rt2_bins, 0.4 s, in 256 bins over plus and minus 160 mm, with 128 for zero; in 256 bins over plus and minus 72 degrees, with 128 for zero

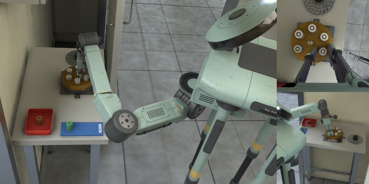R 699 2 923, 15 -25 -96, -85 -53 0, 34. Camera 205 1013 1919, 17 -70 -69, -93 -34 12

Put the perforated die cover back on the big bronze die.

0 150 101 165 130 125 161 127
